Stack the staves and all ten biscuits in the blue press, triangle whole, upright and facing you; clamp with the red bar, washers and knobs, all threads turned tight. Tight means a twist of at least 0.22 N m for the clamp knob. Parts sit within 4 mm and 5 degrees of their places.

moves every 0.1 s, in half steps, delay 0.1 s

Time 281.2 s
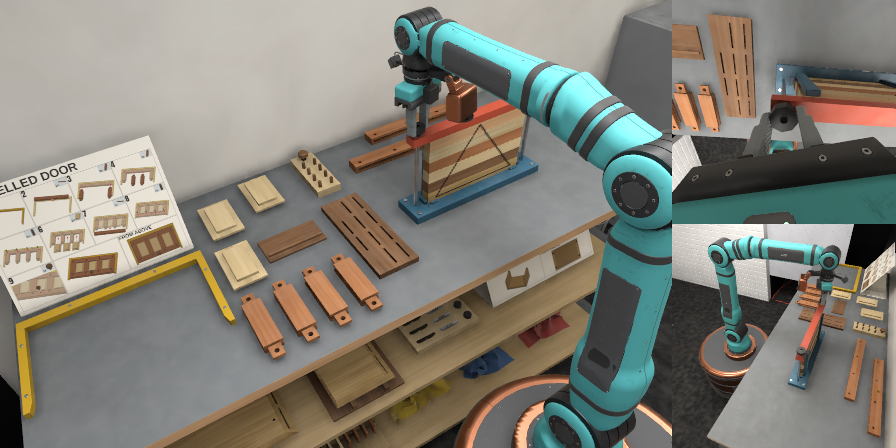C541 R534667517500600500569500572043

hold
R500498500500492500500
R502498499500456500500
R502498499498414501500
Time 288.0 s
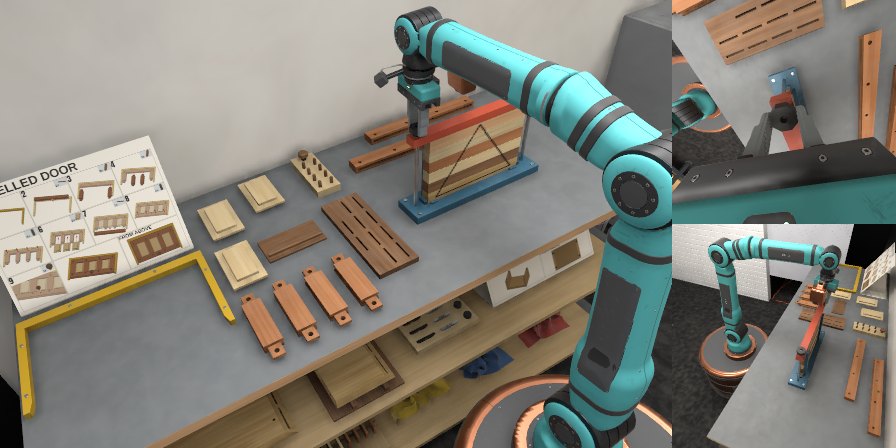C541 R534667517500600500471500596034

R500496497500654500500
R500496497500646500500
R500496497500608500500
R500496497500564500500
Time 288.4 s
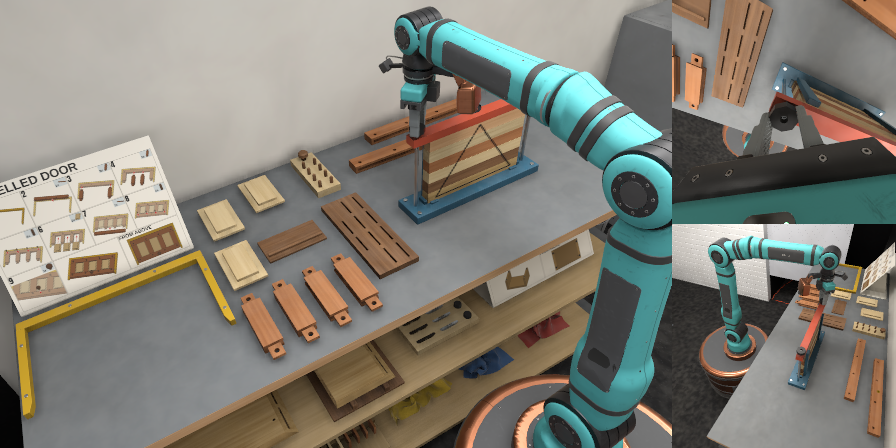C541 R534667517500600500549500587034

hold
hold
hold
hold
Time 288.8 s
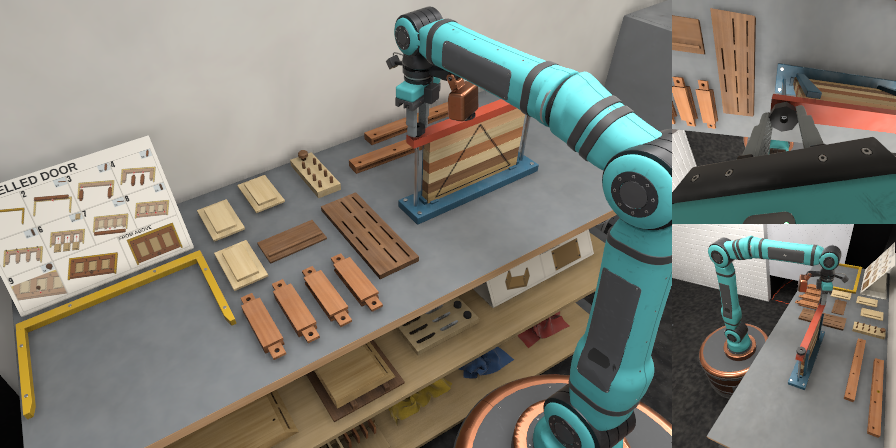C541 R534667517500600500565500576034

R500496497500498500510
hold
hold
hold
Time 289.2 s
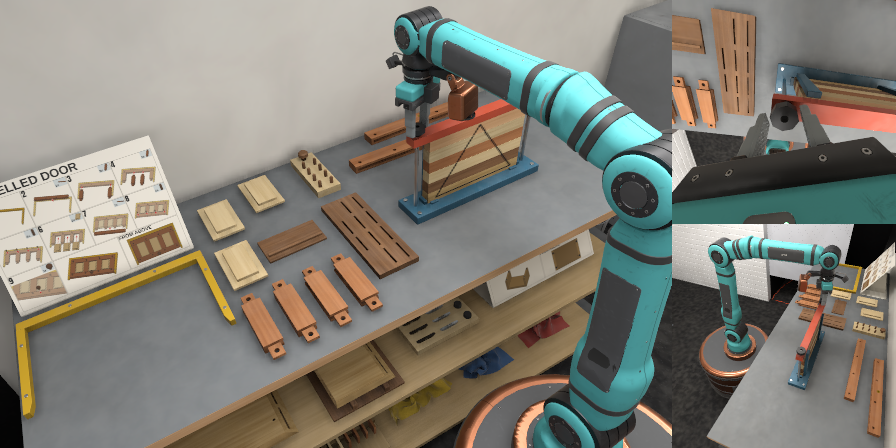C541 R534666516500600500565500576044

R502498499500492500500
R502498499500456500500
R502498499501414502500
R502498499501380502500
R502496499500364500500
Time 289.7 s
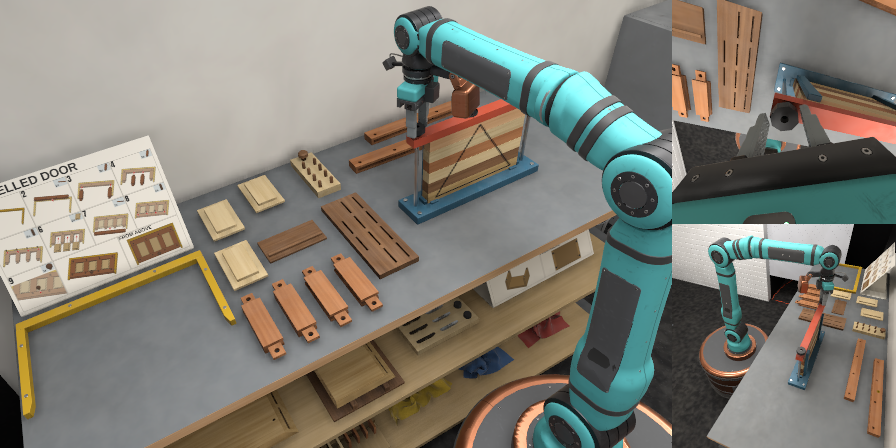C541 R534666517500600500550500587044

R502496499500358500500
R500498497500356500500
R500498497501354502500
R500498497501354502500
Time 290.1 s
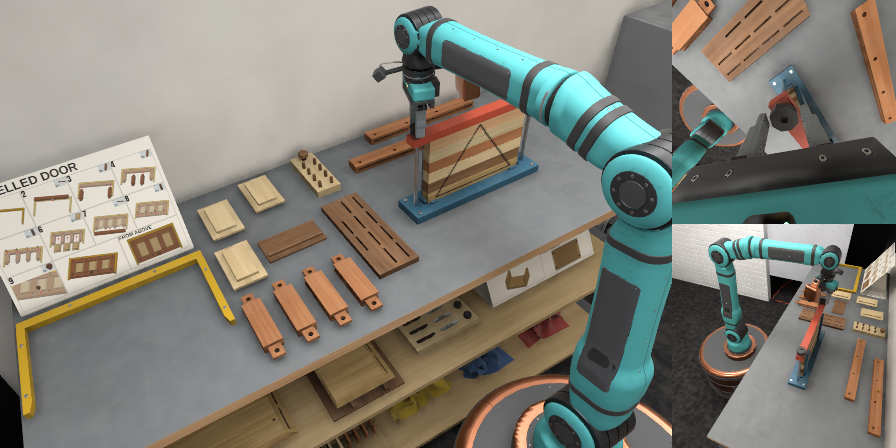C541 R534666517500600499478501598044

R502498499501354502500
R502498499500356500500
R502498499500356500500
R503496497501356502500
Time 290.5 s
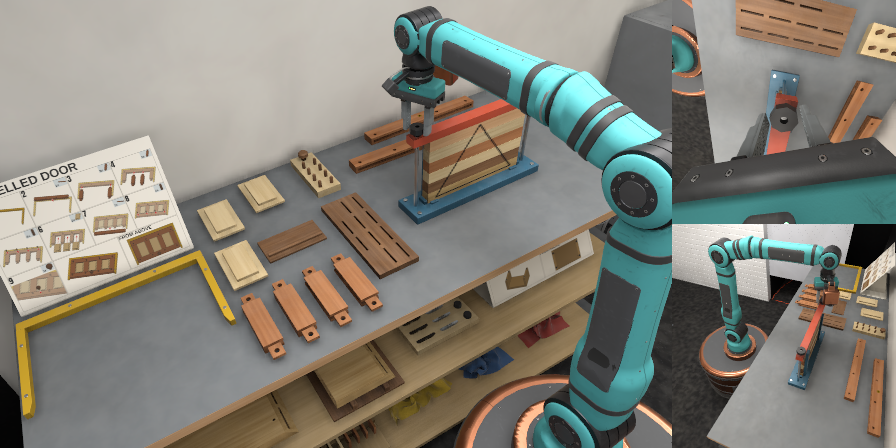C541 R534666517500600499415500553044

R503496497501354502500
R503496497501354502500
R502498499501354502500
R502498499500356500500
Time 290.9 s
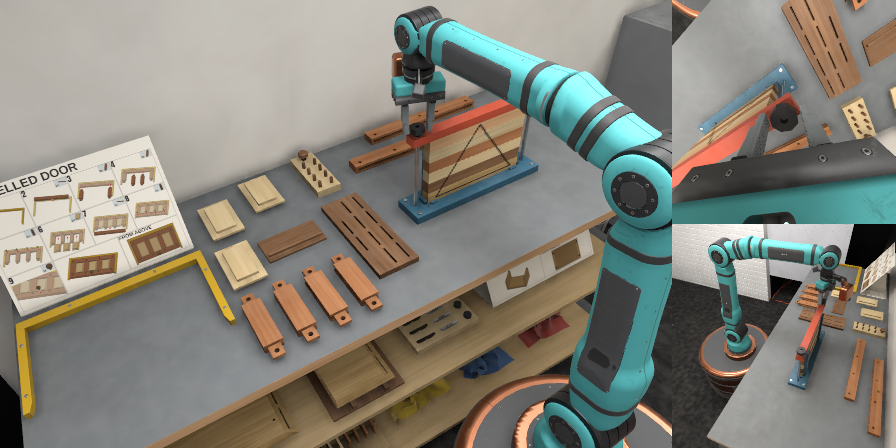C541 R534666516500600500402500478044

R502498499500356500500
R502498499500356500500
R502498499500356500500
R502498499498354501500
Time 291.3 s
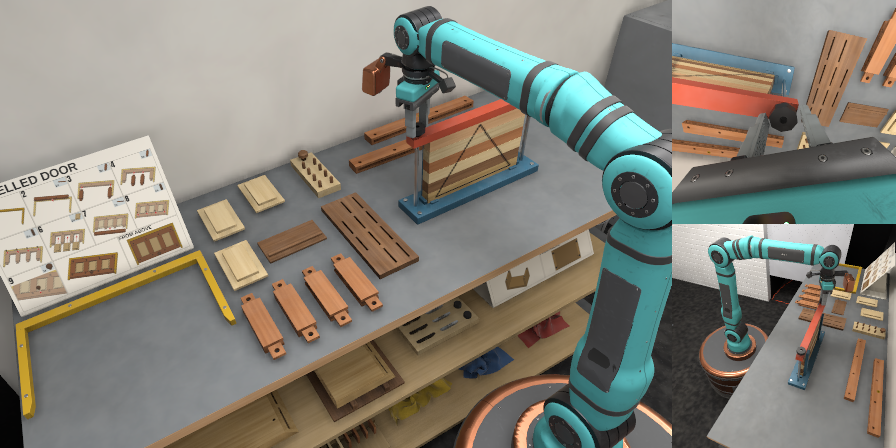C541 R534666516501600500446500416044

R502498499498354501500
R502498499498354501500
R502498499500356500500
R502498499500356500500
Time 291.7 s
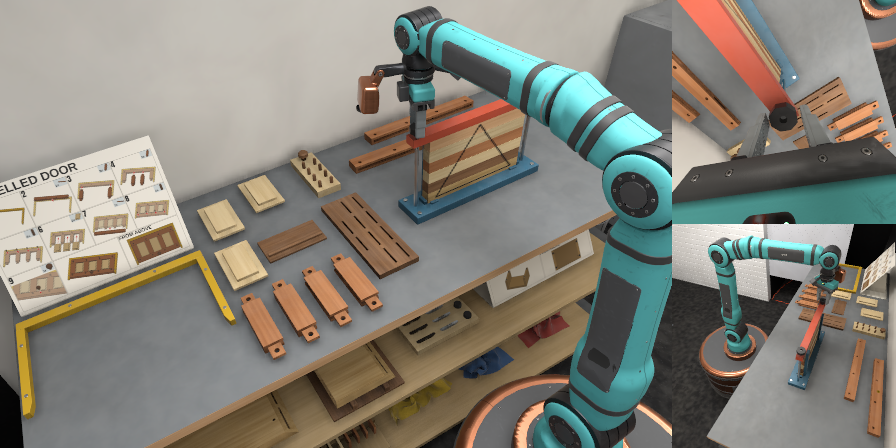C541 R534666517500600500522500402044

R502498499500356500500
R502498499500354500500
R502498499500354500500
R500498497500362500500
